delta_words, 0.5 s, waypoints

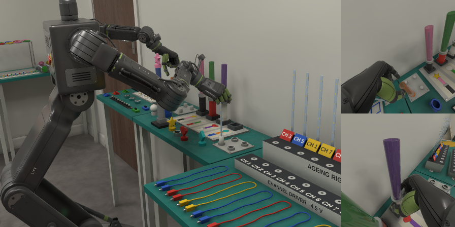R 201 488 1662, 39 80 46, 76 0 -64, 20, tips 14 22 124, 15 72 125, 6 43 71, -9 40 63, -21 39 57. L -14 408 1920, 9 98 -19, -91 0 -42, 21, tips 15 -21 125, 16 -71 126, 6 -43 75, -10 -40 66, -21 -39 60. Base. Camera 1352, -2 31 95, 100 6 0

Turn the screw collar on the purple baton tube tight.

R down 1 near 1 ccw 51 open 1t501501500i500499500m500500502r499500502l500500502 L right 1 near 1 tipaway 0t500500500i500500500m500500500r500500500l500500500 B500500500
